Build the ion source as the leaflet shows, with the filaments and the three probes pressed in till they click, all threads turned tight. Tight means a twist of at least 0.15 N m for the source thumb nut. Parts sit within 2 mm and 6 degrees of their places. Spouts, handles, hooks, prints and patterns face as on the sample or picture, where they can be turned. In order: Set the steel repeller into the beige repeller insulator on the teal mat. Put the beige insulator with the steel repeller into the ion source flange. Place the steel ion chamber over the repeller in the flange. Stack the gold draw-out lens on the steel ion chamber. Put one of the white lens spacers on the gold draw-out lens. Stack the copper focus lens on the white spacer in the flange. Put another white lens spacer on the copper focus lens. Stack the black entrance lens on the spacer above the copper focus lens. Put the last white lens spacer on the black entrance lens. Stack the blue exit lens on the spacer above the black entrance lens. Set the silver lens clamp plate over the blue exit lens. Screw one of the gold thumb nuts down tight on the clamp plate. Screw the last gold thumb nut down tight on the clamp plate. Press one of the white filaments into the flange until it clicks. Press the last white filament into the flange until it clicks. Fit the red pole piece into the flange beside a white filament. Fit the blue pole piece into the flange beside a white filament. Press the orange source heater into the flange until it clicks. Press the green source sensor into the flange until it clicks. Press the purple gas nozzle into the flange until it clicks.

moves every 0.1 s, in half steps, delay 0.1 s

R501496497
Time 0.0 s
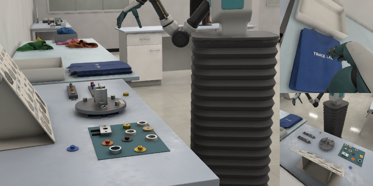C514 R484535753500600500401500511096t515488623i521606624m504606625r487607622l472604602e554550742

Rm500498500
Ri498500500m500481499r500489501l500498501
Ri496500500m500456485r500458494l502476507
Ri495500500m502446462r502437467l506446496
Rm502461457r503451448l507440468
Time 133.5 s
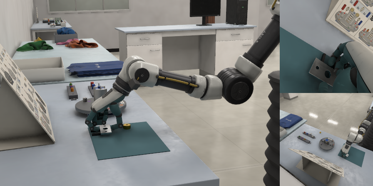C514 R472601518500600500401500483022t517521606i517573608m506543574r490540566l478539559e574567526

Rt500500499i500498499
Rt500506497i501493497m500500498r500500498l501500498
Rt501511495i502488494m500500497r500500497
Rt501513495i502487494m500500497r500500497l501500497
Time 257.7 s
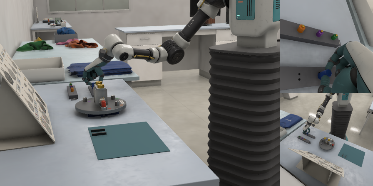C514 R444596658500600500404500527003t518533606i518559608m507545563r490541557l478541552e538563690

R503470493500494500500
R506460483500486500500
R512460458500478500500r500502499
R521470425500472500500
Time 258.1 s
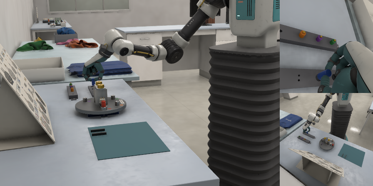C514 R444590656500600500402500522003t518533606i518559608m507545563r490542556l478542551e537562691

R525480397500466500500
R528482386500464500500
R527484384500464500500
R526484387500464500500
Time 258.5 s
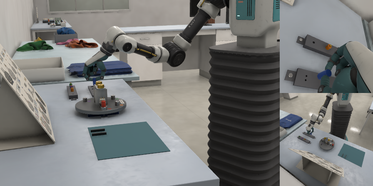C514 R449587637500600500400500500003t518533606i518559608m507545563r490543556l478542551e538564679

R527484389500464500500
R529484388498464501500
R529484388498464501500
R528484390498466501500
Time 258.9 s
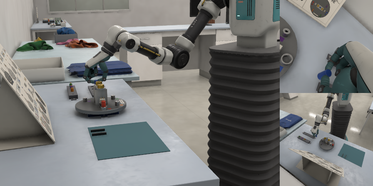C514 R453585615500600500403500476003t518533606i518559608m507545563r490543556l478542551e540564663

R522494408500472500500
R517516439500480500500
R510524471
hold
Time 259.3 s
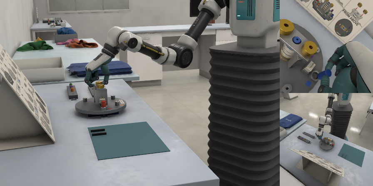C514 R457586600500600501408501460003t518533606i518559608m507545563r490543556l478542551e543562650

hold
hold
hold
R500502500497498502500
R500506500496498505500
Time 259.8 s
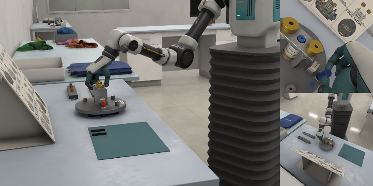C514 R457587599500600500409500459003t518533606i518559608m507545563r490543556l478542551e543562650

R500510500
R502508499
R502510499
R503510501
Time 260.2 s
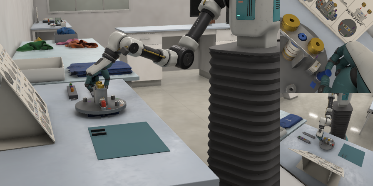C514 R456589599498600498409498459003t518533606i518559608m507545563r490543556l478542551e544563651

hold
hold
hold
Rt500505498i501494497
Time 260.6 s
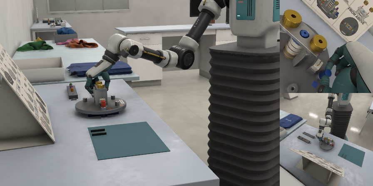C514 R456591599498600498409498459003t518533606i518559608m507545563r490543556l478542551e545563651

Rt500502499i500498499
Rt500499500i500501500
Rt500496501i499503500
Rt500495501i499504500
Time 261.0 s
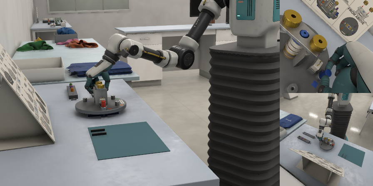C514 R456591599498600498409498459005t518533606i518560609m507545563r490543556l478542551e545563651

Rt500496500
Rt500500499i500503499m500499504r500498504l501498502
Rm500498507l500499503
Rt500501500m500498507r500498507l501498505
